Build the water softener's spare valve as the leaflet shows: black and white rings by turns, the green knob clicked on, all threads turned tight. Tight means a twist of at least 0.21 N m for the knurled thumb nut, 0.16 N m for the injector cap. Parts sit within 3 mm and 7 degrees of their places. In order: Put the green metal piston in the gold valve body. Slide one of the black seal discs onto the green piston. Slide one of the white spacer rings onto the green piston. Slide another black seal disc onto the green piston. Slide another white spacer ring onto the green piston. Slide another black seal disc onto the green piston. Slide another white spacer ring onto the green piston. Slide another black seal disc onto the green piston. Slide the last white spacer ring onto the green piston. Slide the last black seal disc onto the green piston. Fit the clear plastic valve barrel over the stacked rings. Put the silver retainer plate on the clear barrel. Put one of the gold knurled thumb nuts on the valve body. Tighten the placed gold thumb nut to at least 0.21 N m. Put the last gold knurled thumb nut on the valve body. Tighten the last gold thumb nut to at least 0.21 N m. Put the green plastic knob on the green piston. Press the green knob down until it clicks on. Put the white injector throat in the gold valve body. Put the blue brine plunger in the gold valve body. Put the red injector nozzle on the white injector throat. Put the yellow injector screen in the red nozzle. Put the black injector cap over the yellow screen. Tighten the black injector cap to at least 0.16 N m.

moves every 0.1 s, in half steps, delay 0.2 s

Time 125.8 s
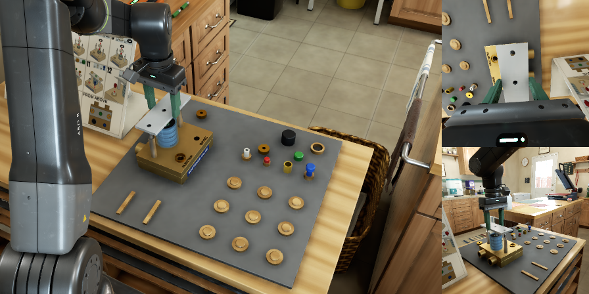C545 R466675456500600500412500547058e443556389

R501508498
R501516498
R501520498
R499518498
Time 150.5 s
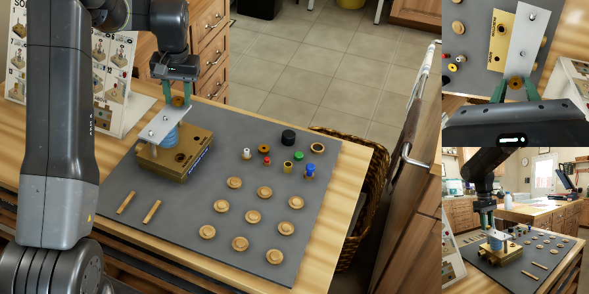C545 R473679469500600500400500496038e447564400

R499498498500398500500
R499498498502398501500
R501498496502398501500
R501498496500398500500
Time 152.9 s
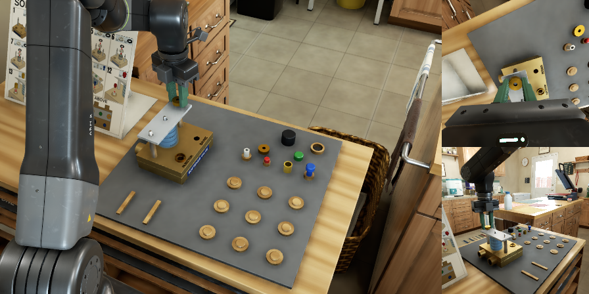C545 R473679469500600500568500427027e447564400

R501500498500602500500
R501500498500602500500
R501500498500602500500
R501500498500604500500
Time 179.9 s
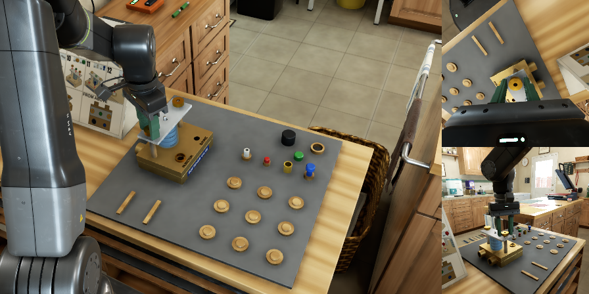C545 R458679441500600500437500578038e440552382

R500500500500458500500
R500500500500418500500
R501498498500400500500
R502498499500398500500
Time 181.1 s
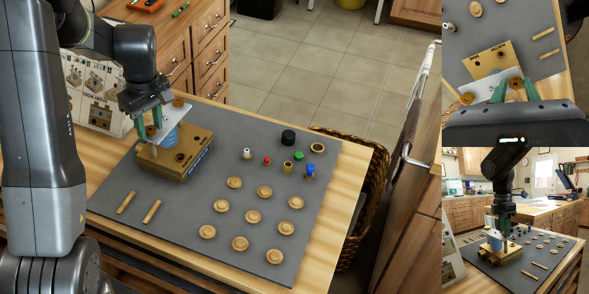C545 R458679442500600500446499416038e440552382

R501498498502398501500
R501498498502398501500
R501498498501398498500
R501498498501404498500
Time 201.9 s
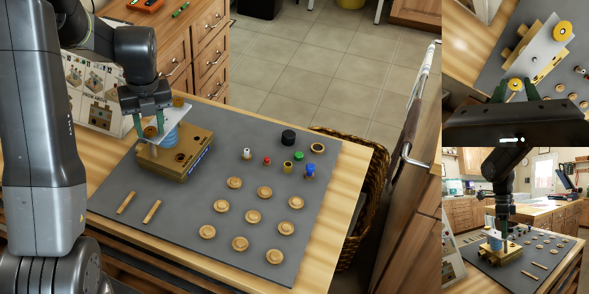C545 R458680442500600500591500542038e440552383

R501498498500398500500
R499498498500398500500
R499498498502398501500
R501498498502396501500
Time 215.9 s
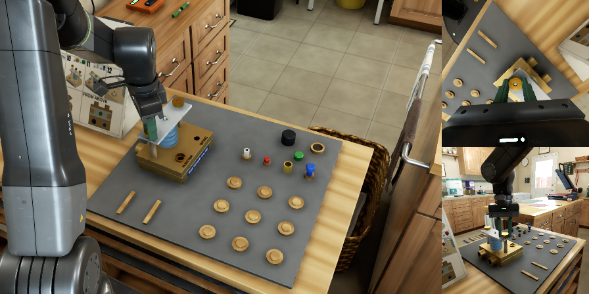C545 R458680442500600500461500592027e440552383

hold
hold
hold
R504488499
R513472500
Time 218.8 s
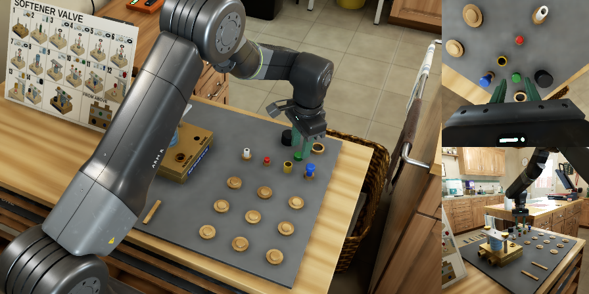C545 R549703449500600500461500592038e493587403

R498500499
hold
hold
hold
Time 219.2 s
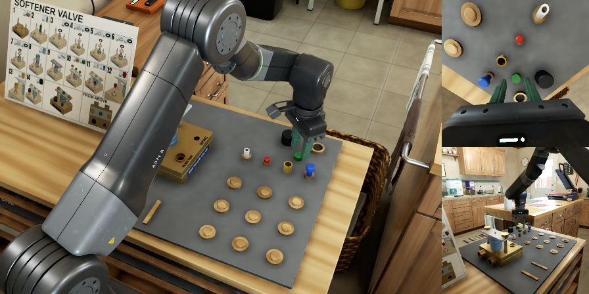C545 R549703449500600500461500592038e493587403

hold
hold
R496498499
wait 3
R498512501
R496524501
R498524501
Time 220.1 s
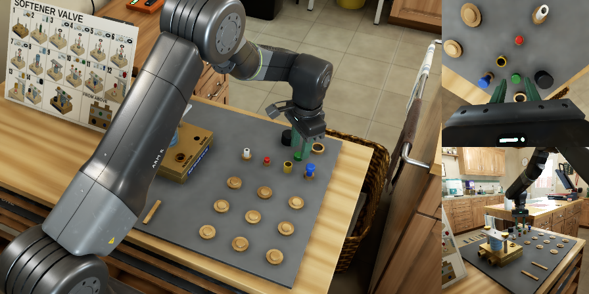C545 R549703449500600500461500592038e493588403

R498516499
R498510499
R498504499
hold
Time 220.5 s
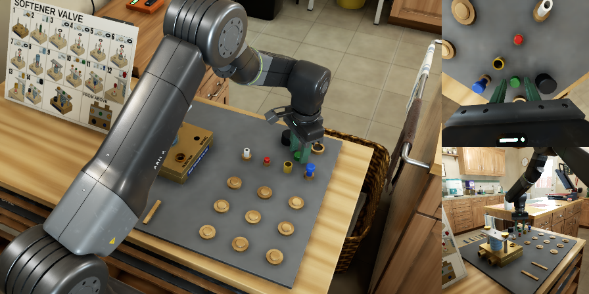C545 R549709450500600500461500592038e494590405

hold
R499498498500500500476
hold
hold
hold
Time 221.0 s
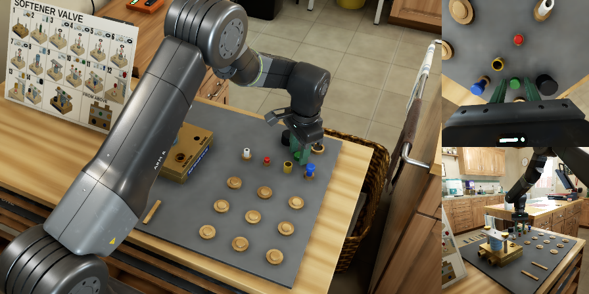C545 R549709450500600500461500592034e494590405

R496496499
R490478499
R479460500
R454446501
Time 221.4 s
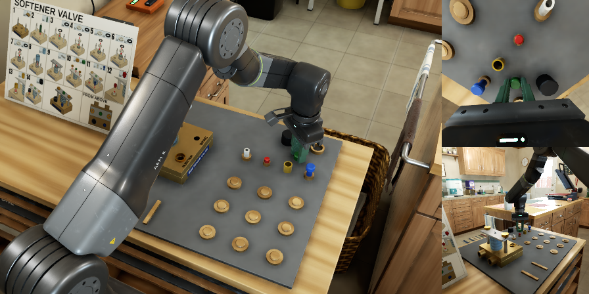C545 R548707450500600500461500592023e493589404

R428440503
R413440505
R407446503
R405452503
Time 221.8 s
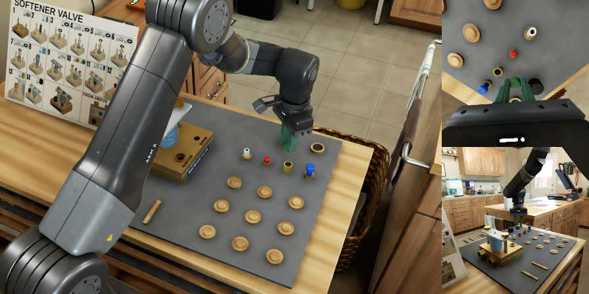C545 R534695451501600500461500592023e482577401

R403456504
R401458504
R401460504
R401464504
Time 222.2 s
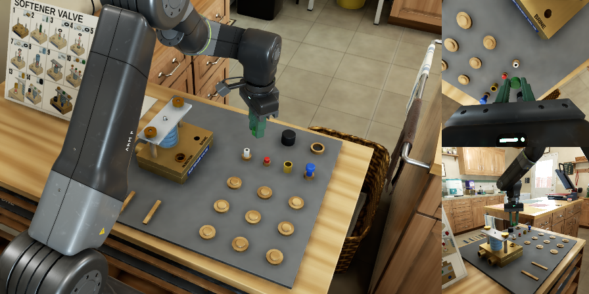C545 R516686452501600500461500592023e468566397

R398466505
R398468505
R399472503
R403478504
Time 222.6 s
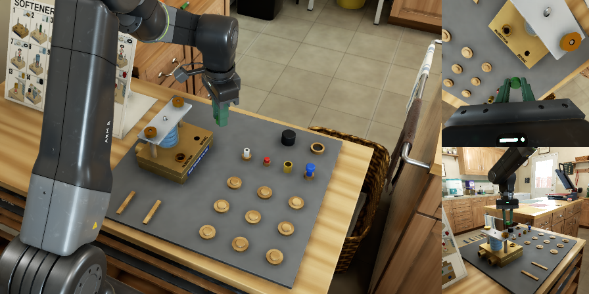C545 R493679454501600500461501592023e455559392

R409482504
R427490501
R446496500
R466502500
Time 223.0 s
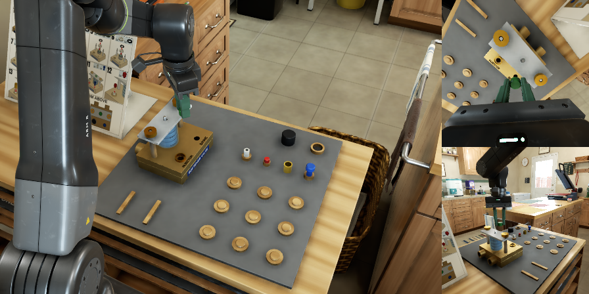C545 R473674455501600500461501592023e445556389

R479506500
R490506499
R496504499
R499502498
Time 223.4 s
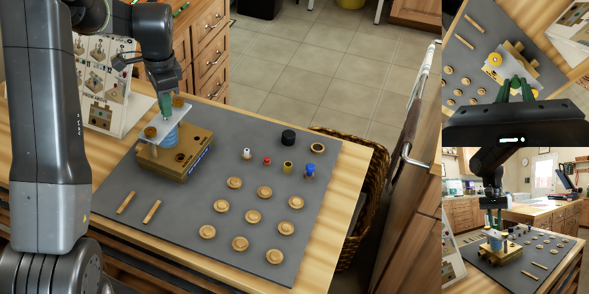C545 R466675456500600499461501592023e443556389

hold
R501500496
hold
hold
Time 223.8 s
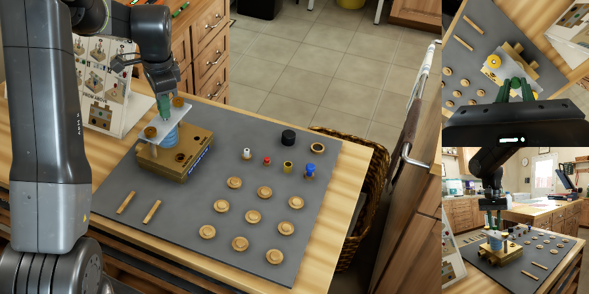C545 R465676456500600500461500592023e443556390

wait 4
R501498496
hold
hold
hold
R499508498
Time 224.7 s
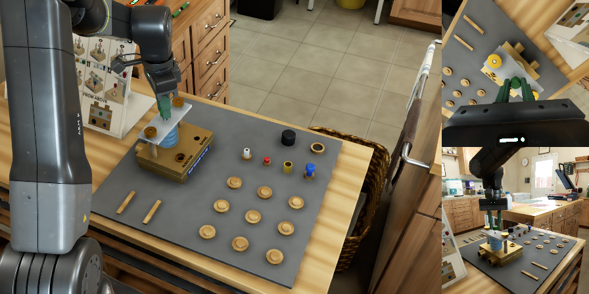C545 R466676455500600500461500592023e443556389

R499516498
R499518498
R499512498
R499506498
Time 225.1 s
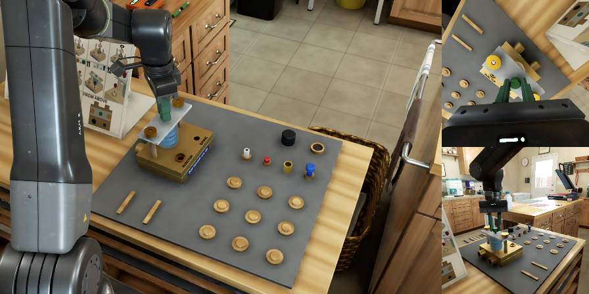C545 R465679455500600499461501592023e443557391

R501504498
hold
hold
R501502496500500500510
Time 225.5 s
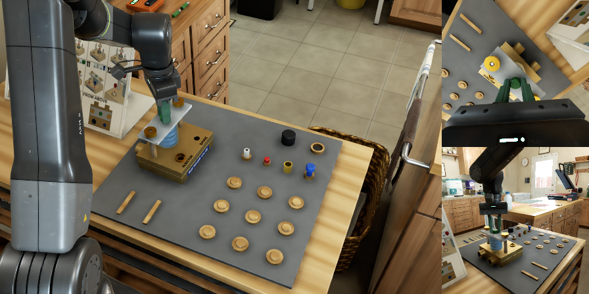C545 R465680455500600500461500592023e443558392

R501502496500500500508
hold
hold
R501492498
R501484498
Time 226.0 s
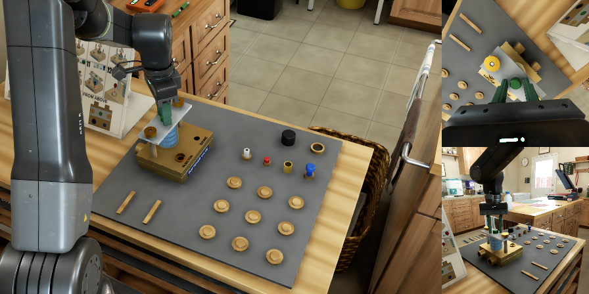C545 R465680455500600500461500592031e443558392

R501480498
R501484498
R501488498
R501492498
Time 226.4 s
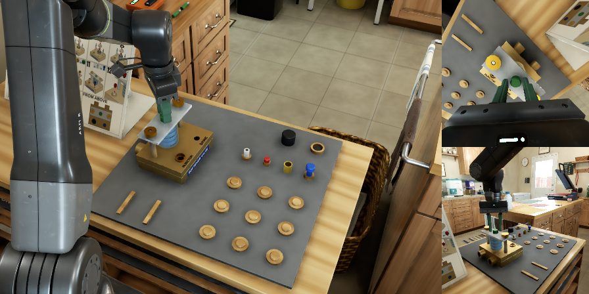C545 R465677455500600500461500592031e443556390

hold
R501498498
hold
hold
R499498498502500501469
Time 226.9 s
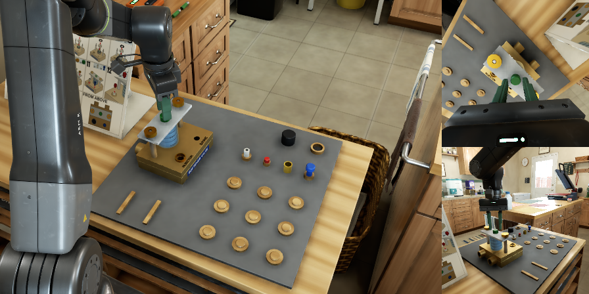C545 R466676455500600500461500592031e443556390

hold
hold
R501500498
hold
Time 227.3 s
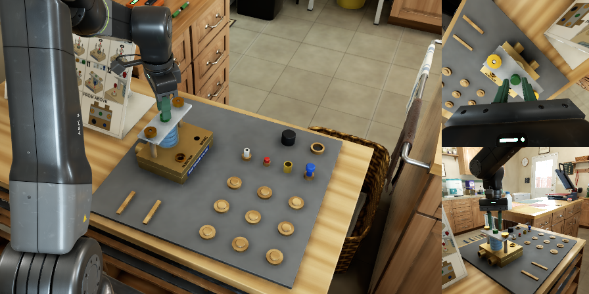C545 R465676455500600500461500592000e443556389

hold
hold
R501506498
R501514498
R501518498
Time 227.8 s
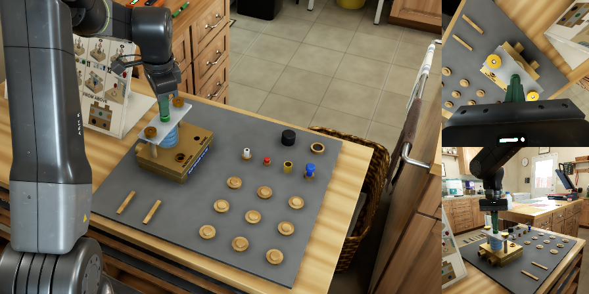C545 R466677456500600500461500592000e443556390

R499526496
R499530498
R499532498
R499522498
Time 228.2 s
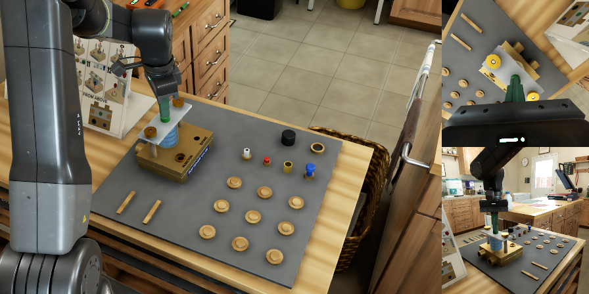C545 R466677455500600501461499592000e443557391

R499512498
R499504498
R499498498
R499496498
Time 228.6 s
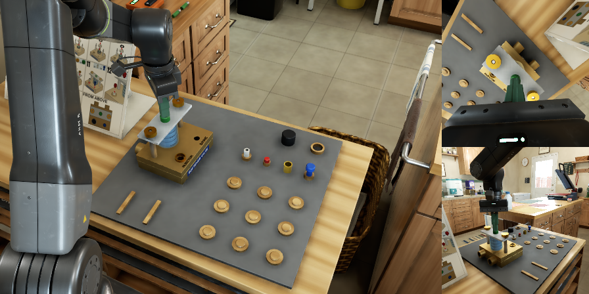C545 R466677455500600500461500592000e443557390

R499494498
hold
R501496498
hold
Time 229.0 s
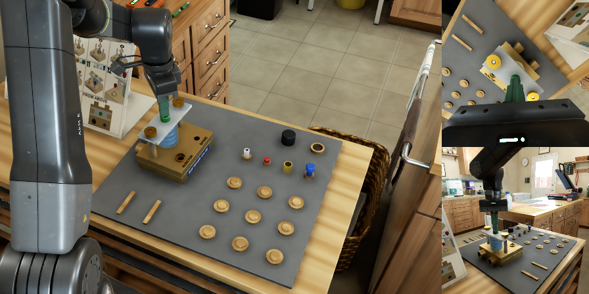C545 R465677455500600500461500592000e443556390

hold
R501498496500500500534
hold
hold
R499500498
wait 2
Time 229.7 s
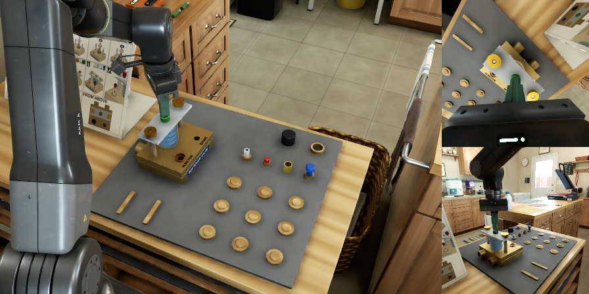C545 R466677455500600500461500592023e443556390

hold
R501506498
R501512498
R501512498
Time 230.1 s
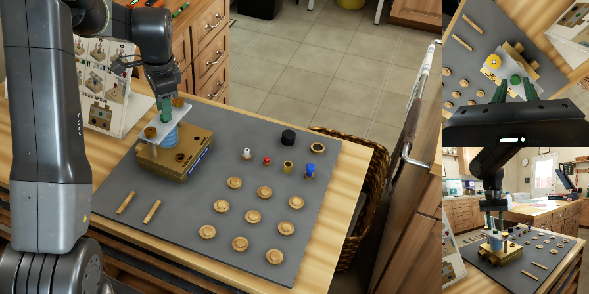C545 R466677455500600500461500592034e443557390

R501510498
hold
R499502498
hold
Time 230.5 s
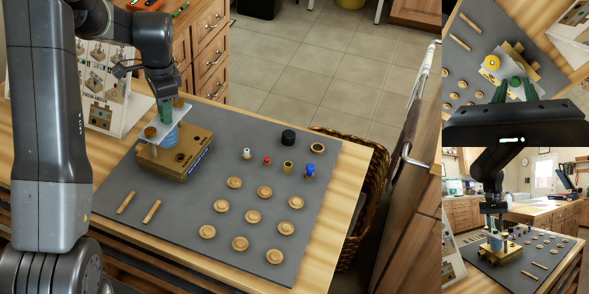C545 R466680455500600500461500592034e443557392

hold
hold
R501500496500500500480
hold
R501498498
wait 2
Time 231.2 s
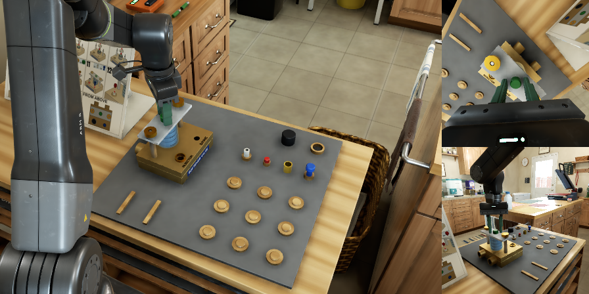C545 R466680455500600500461500592028e443558392

hold
hold
R501496498
R501494498
R501492498
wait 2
R501498498
R501504498
R501506498
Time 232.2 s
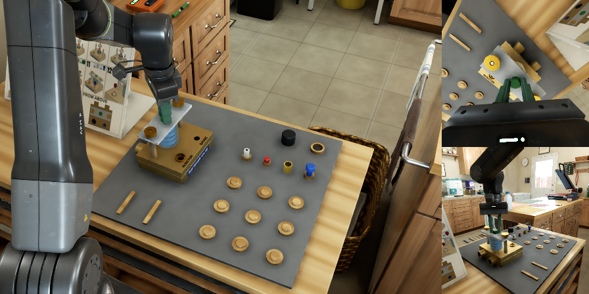C545 R466680455500600500461500592023e443557392

R501508498
R501506498
R499504498
R499502498
R501500498
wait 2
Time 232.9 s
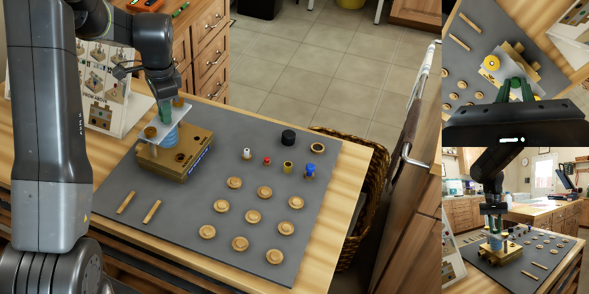C545 R466680455500600500461500592023e443558392

R501500498500500500512
hold
hold
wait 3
R504490495
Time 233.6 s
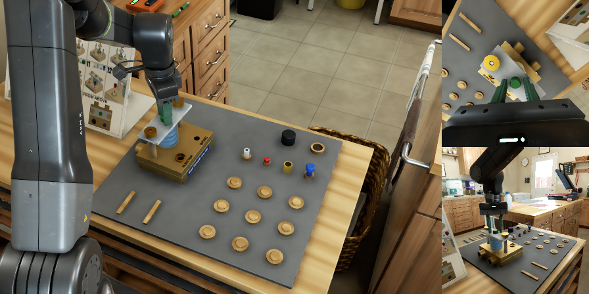C545 R466680456500600500461500592035e444558392

R512476495
R533472495500502500500
R562480494
R584496490500502500500
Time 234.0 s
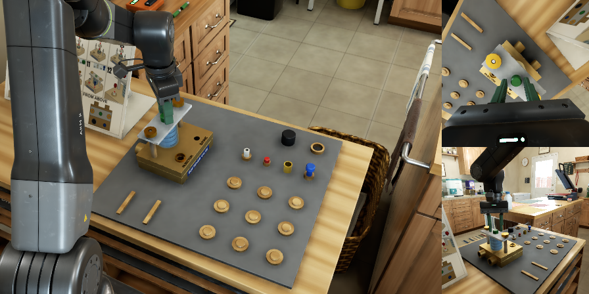C545 R468677455500600500461500592035e445556390

R593510488500502500500
R595522491500504500500
R593532490
R589540489501502498500
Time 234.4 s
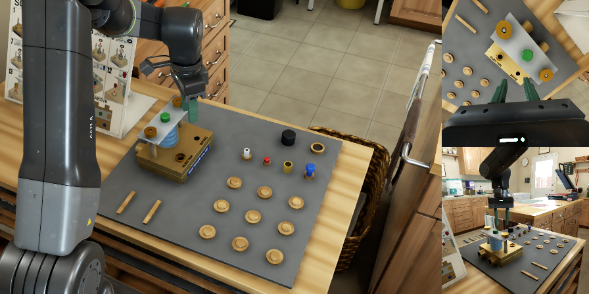C545 R486677453499600500463500593035e455559392

R585546488501502498500
R576548491
R564550494
R547546495501502498500
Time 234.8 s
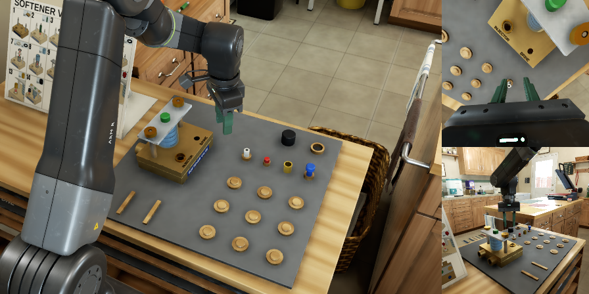C545 R506687451500600500465500594035e467566397

R529538494
R514526496
R507518498
R502510499
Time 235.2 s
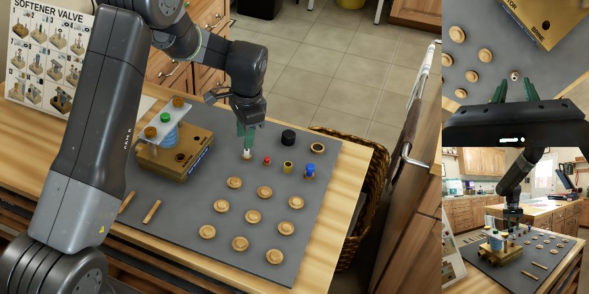C545 R515697450500600500466500594035e473572401

R500506500
hold
R499500498
R499500498
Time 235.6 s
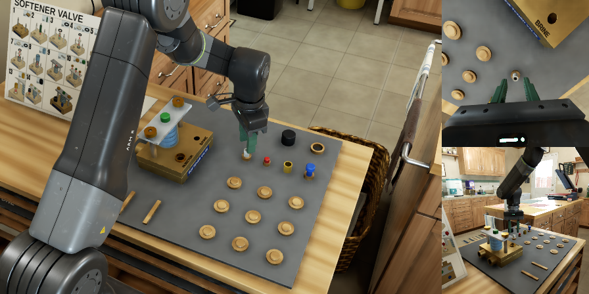C545 R516699450500600500466500594035e473573402

hold
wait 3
R499508498500500500490
R499518498
R499518498
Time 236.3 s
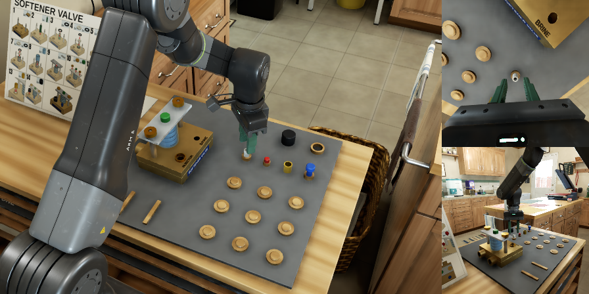C545 R516700450500600500466500594035e473574403

R501512498
R501508498
hold
R498500499
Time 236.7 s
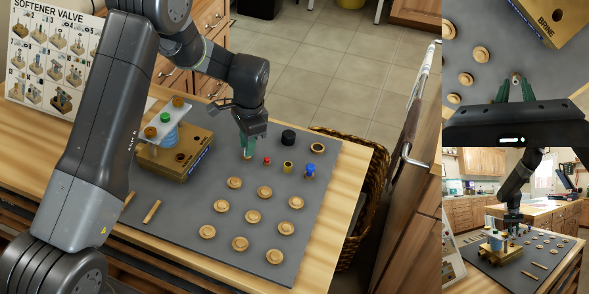C545 R516704450500600500466500594025e474576404

hold
hold
hold
R499498498500500500482
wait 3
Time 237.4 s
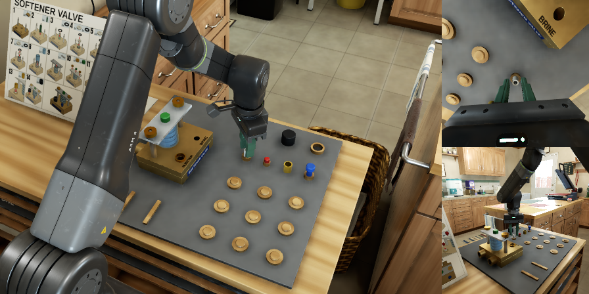C545 R516704450500600500466500594025e474576404

hold
hold
R500490500
R498474499
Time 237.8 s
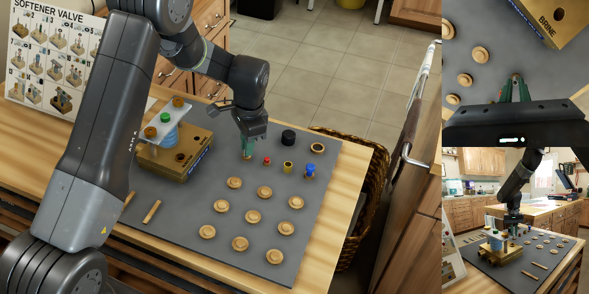C545 R516704450500600500466500594013e474576404

R483458493
R460448486
R437446481
R419452478
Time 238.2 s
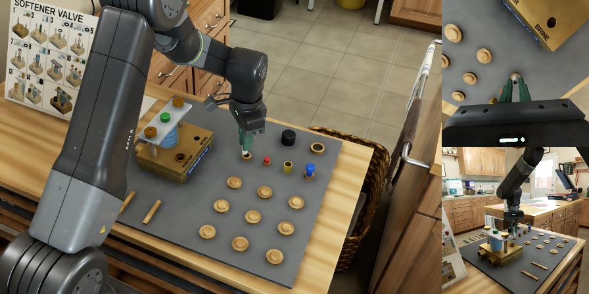C545 R510694448500600500466500594013e470570400

R410462473
R406470472
R410478473
R418488475
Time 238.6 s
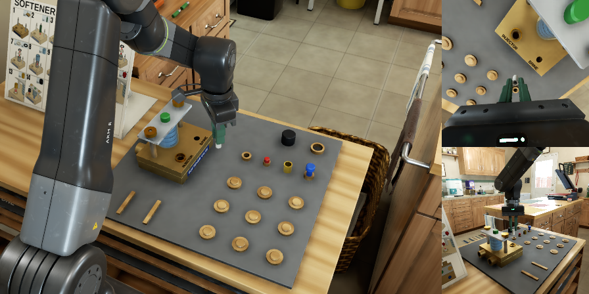C545 R490686443501600500466500594013e458560392

R431498479
R448506484
R466510488
R483512493
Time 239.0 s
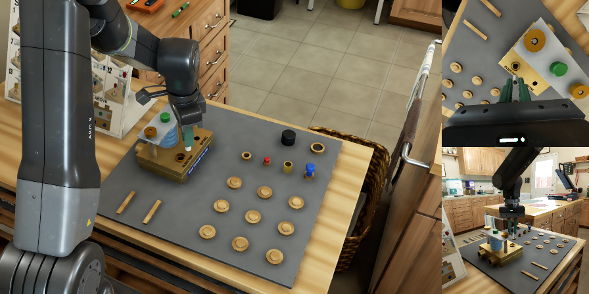C545 R476687440501600500466501594013e450556388

R493510496
R497506497
R499502498
hold
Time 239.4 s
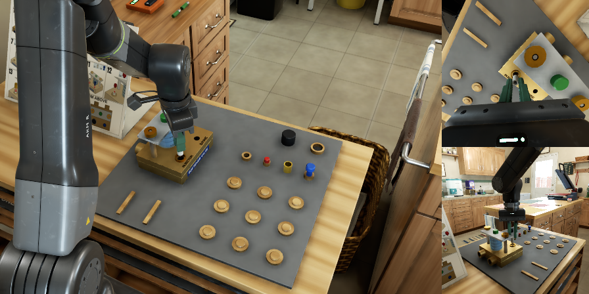C545 R475689439500600500466501594013e449556389

R501500498
hold
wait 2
R499508498
R499518498
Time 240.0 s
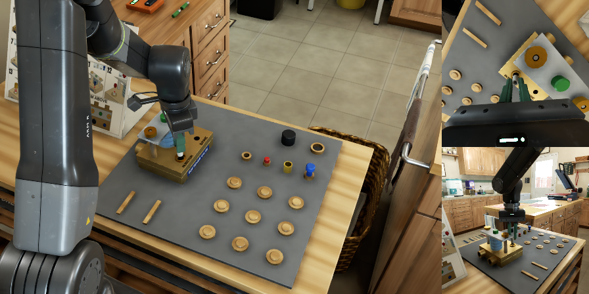C545 R475689439500600500466500594013e449557390

R498524499
R501524498
R501522498
R501516498
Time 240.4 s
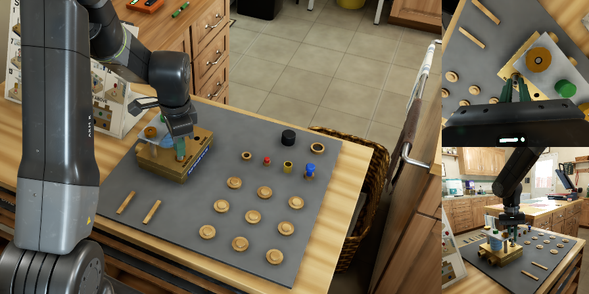C545 R475695439500600500466501594013e449559393

R499510498
R499504498
hold
R501500498
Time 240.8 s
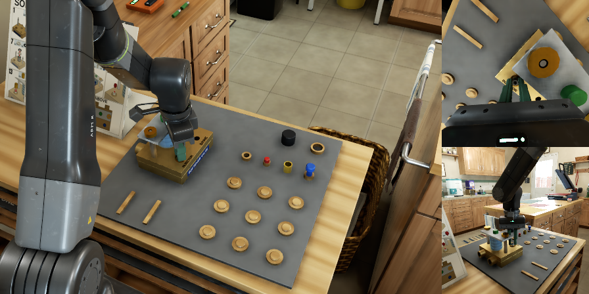C545 R475697439500600500466500594013e450560395

hold
hold
R501498498502500501510
R499498498502500501508
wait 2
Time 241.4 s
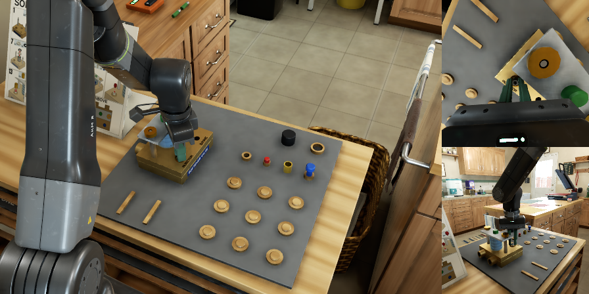C545 R475697439500600500466500594013e450560395

hold
hold
R503496497
R516486496
